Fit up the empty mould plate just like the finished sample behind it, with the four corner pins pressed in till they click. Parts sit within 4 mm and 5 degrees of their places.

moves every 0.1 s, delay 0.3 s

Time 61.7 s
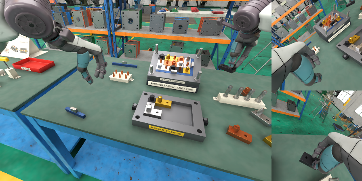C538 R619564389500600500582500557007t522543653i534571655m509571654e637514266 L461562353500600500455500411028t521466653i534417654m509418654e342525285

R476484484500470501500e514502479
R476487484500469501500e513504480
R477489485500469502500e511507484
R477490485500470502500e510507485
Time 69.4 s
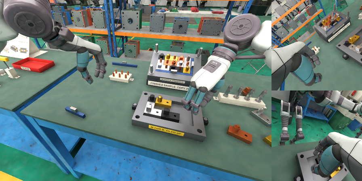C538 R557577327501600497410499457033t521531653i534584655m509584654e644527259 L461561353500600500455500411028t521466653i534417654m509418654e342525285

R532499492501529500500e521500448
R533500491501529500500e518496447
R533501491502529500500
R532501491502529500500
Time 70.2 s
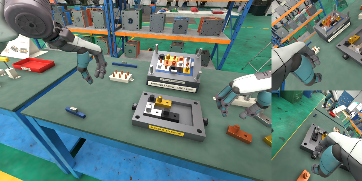C538 R586578320499600499410500543033t521531653i534584655m509584654e663528216 L461562353500600500455500411028t521466653i534417654m509418654e342525285

R503512499500503500500
hold
hold
R500500500
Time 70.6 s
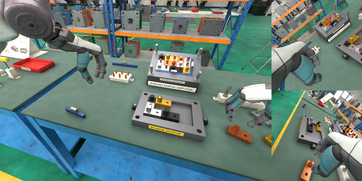C538 R593585318499600500421500562033t521531653i534584655m509584654e665531204 L461562353500600500455500411028t521466653i534417654m509418654e342525285

R500501500
R499507500
R499512500500499499500t500501501i500498500m500499501e500499502
R499516500t500505501i500495500m500496501e500500501
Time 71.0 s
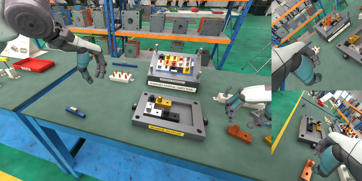C538 R593585318500600500422500562033t521531653i534584655m509584654e665531203 L461562353500600500455500411028t521466653i534417654m509418654e342525285

R500517500500500500500t500505500i500495500m500495500e500503501
R500515499t500506500i500494500m500494500
R500511500t500506500i500494500m500494500
R500505500i500494500m500495500
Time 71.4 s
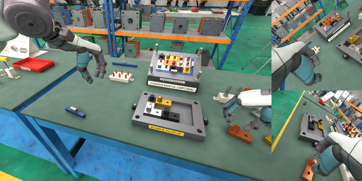C538 R592590318501600500421500561028t521534654i534581655m509582655e665531204 L461561353500600500455500411028t521466653i534417654m509418654e342525285

R500502500t500500499i500494500m500494500
Ri500494500m500494500
Rt500498500i500494500m500494500
Ri500494499m500499499
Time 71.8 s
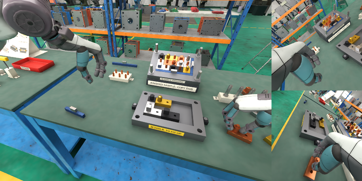C538 R592594318500600500421500562016t521538654i534574655m509575655e665532204 L461561353500600500455500411028t521466653i534417654m509418654e342525285

Rt501510498i499496498m499496497
Rt502522493i498493496m499492495
Rt502523492i498493496m499491496
Rt502519494i498492497m500492497
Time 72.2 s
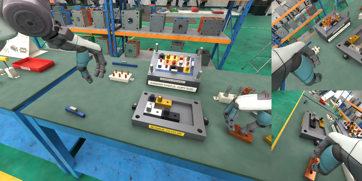C538 R592594318500600500421500562014t521536654i534569655m509571655e665532204 L461561353500600500455500411028t521466653i534417654m509418654e342525285

Ri498491497
Rt502519494m500491496
hold
Rt502520494i498490497m499490496
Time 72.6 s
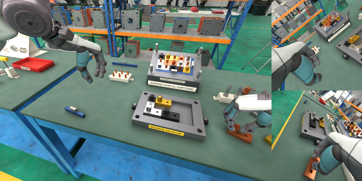C538 R592594318500600500421500562010t522540653i534569654m509570654e665532204 L461561353500600500455500411028t521466653i534417654m509418654e342525285

R500498500
R500490500t502521493
R499479500500502500500t502522493i497490496
R493467502500509499500t502525491i497489495m499489495
R487461504501517499500t502527490i497488495m499488494
R482465507501523499500e498483503
R480474508501527499500
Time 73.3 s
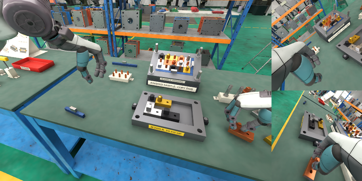C538 R592590318500600500422500562009t522540653i534569655m509570654e665531203 L461561353500600500455500411028t521466653i534417654m509418654e342525285

R478482509501529498500
R478489509501530498500
R478492510501529498500
R478494509501529497500e490482538
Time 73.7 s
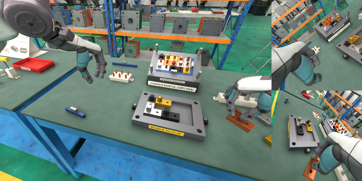C538 R586577321501600501446500584009t522540653i534569654m509570654e664526205 L461561353500600500455500411028t521466653i534417654m509418654e342525285

R477495509501530497500e487479544
R477496510501530497500e482479551
R477498510500529497500e478480555
R477500510499529497500e474479557
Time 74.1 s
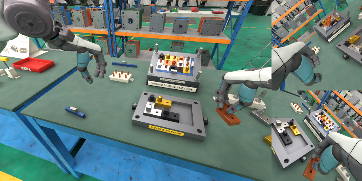C538 R577573325504600500487501599009t522540653i534569654m509570654e661520218 L461561353500600500455500411028t521466653i534417654m509418654e342525285

R478500510499529497500e468482559
R478499510498529497500e465481557
R477499509498530498500e461485556
R477499509498530498500e460487552
